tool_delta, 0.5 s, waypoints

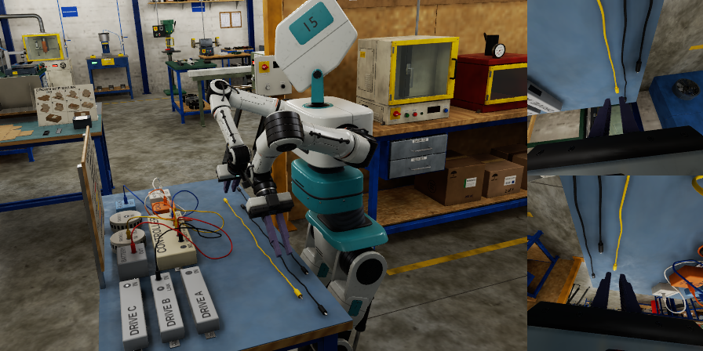R -157 630 1621, -23 72 65, -94 0 -33, 20. L 30 625 1109, 23 72 -66, 94 0 34, 20. Base. Camera 720, -1 34 94, 100 4 0

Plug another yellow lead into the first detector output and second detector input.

R515497527499499499500 L517506530500498501500 B500500500
